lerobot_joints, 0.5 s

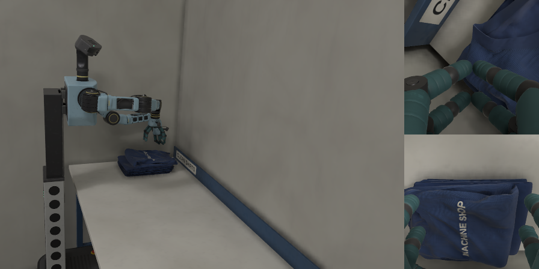R joints 87 0 -100 65 -88 79 63, 498 55 1072, 0 1 -100, -100 -4 0, 101, tips 19 -58 131, 19 59 132, -19 59 132, -19 -59 132. L joints 36 1 10 59 -6 -75 33, 634 312 955, 33 8 -94, -69 -66 -30, 0, tips 18 8 131, 19 -7 130, -19 -8 130, -19 7 130. Torso joints 879. Base. Camera -146 -2070 1750, 40 87 -27, 91 -40 9
{"right_j1.pos": 87.1, "right_j2.pos": -0.2, "right_j3.pos": -100.2, "right_j4.pos": 65.1, "right_j5.pos": -88.4, "right_j6.pos": 79.1, "right_j7.pos": 63.0, "right_grip.pos": 90, "right_thumb_x.pos": 18.7, "right_thumb_y.pos": -58.3, "right_thumb_z.pos": 131.4, "right_index_x.pos": 18.6, "right_index_y.pos": 58.8, "right_index_z.pos": 131.5, "right_middle_x.pos": -18.6, "right_middle_y.pos": 59.3, "right_middle_z.pos": 131.8, "right_ring_x.pos": -18.6, "right_ring_y.pos": -58.6, "right_ring_z.pos": 131.5, "left_j1.pos": 36.5, "left_j2.pos": 1.2, "left_j3.pos": 10.2, "left_j4.pos": 59.1, "left_j5.pos": -6.2, "left_j6.pos": -75.0, "left_j7.pos": 33.1, "left_grip.pos": 0, "left_thumb_x.pos": 18.2, "left_thumb_y.pos": 8.5, "left_thumb_z.pos": 130.5, "left_index_x.pos": 18.6, "left_index_y.pos": -7.3, "left_index_z.pos": 130.4, "left_middle_x.pos": -18.6, "left_middle_y.pos": -8.3, "left_middle_z.pos": 130.4, "left_ring_x.pos": -18.6, "left_ring_y.pos": 7.3, "left_ring_z.pos": 130.2, "t1.pos": 879.5, "forward.pos": 0.0, "left.pos": 0.0, "turn_left.pos": 0.0}

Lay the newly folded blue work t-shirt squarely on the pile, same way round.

{"right_j1.pos": 85.9, "right_j2.pos": 0.5, "right_j3.pos": -102.5, "right_j4.pos": 73.0, "right_j5.pos": -91.9, "right_j6.pos": 75.7, "right_j7.pos": 71.3, "right_grip.pos": 56, "right_thumb_x.pos": 18.7, "right_thumb_y.pos": -37.3, "right_thumb_z.pos": 131.4, "right_index_x.pos": 18.6, "right_index_y.pos": 38.4, "right_index_z.pos": 131.4, "right_middle_x.pos": -18.6, "right_middle_y.pos": 40.3, "right_middle_z.pos": 131.7, "right_ring_x.pos": -18.6, "right_ring_y.pos": -38.1, "right_ring_z.pos": 131.5, "left_j1.pos": 24.2, "left_j2.pos": 1.0, "left_j3.pos": 7.4, "left_j4.pos": 78.1, "left_j5.pos": -4.8, "left_j6.pos": -84.3, "left_j7.pos": 24.1, "left_grip.pos": 43, "left_thumb_x.pos": 18.2, "left_thumb_y.pos": 31.2, "left_thumb_z.pos": 131.2, "left_index_x.pos": 18.6, "left_index_y.pos": -31.4, "left_index_z.pos": 131.0, "left_middle_x.pos": -18.6, "left_middle_y.pos": -32.9, "left_middle_z.pos": 131.0, "left_ring_x.pos": -18.6, "left_ring_y.pos": 32.9, "left_ring_z.pos": 130.8, "t1.pos": 879.5, "forward.pos": 0.0, "left.pos": 0.0, "turn_left.pos": 0.0}
